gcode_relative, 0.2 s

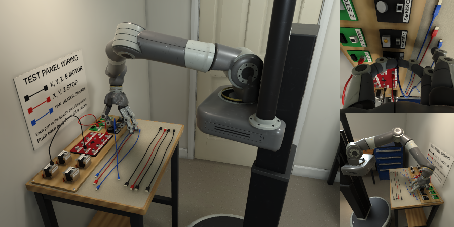R 645 10 35, -5 22 -97, -98 -22 0, 0, tips 0 -13 158, 30 95 177, 0 11 161, -30 95 177. Base. Camera -155 898 694, 43 -78 -45, -88 -48 -1

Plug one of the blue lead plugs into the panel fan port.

G91 G1 X0.1 Y0.1 Z6.0
